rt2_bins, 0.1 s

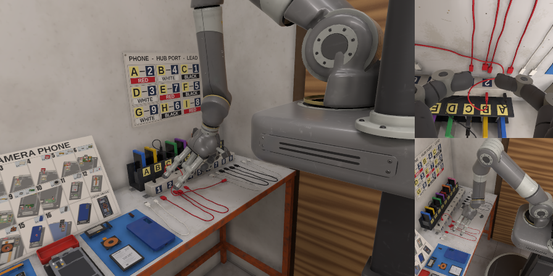R 528 -48 898, 37 0 -93, 1 100 0, 28, tips 0 -26 158, 30 125 157, 0 25 161, -30 125 157. Base. Camera -108 535 1267, 68 -68 -27, -72 -70 -4

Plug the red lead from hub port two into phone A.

0 115 124 130 127 140 128 209 128 128 128 128 128 128 128 128 128 128 128 128 128 128 128
